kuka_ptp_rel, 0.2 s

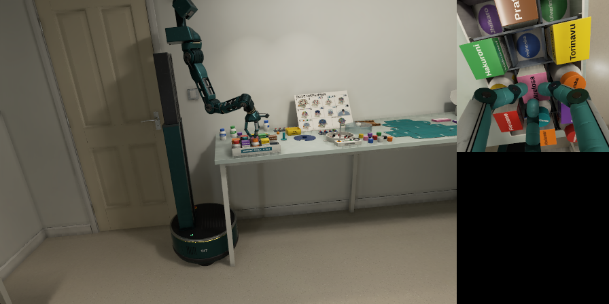R joints 43 16 91 41 -103 101, 411 -213 951, 0 -1 -100, -69 -73 0, 18, tips 0 -17 152, 15 9 153, -15 8 152. Torso joints 824. Base. Camera 169 -1840 1396, 4 95 -31, 99 -7 -9

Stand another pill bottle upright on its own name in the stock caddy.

PTP_REL {A1 0.06, A2 0.29, A3 1.63, A4 0.40, A5 -1.52, A6 1.33}
GRIP(18.3)
